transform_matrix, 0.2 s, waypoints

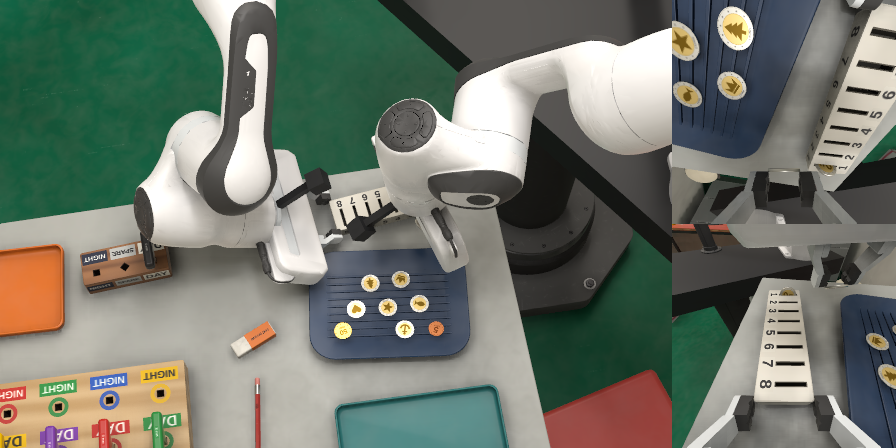R 538 24 22, -76 38 -53, 44 90 0, 49. L 448 136 64, -12 4 -99, -31 -95 -1, 25. Camera 938 588 1465, -25 -34 -90, -75 66 -4
right matrix: -0.475 0.441 -0.761 0.538 0.230 0.897 0.376 0.024 0.849 0.004 -0.528 0.022; gripper: 0.049
left matrix: 0.943 -0.310 -0.121 0.448 -0.307 -0.951 0.045 0.136 -0.129 -0.005 -0.992 0.064; gripper: 0.025

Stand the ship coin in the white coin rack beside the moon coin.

right matrix: -0.478 0.441 -0.760 0.538 0.231 0.897 0.376 0.024 0.848 0.005 -0.530 0.021; gripper: 0.041
left matrix: 0.936 -0.352 0.025 0.434 -0.351 -0.936 -0.013 0.116 0.028 0.004 -1.000 0.062; gripper: 0.020
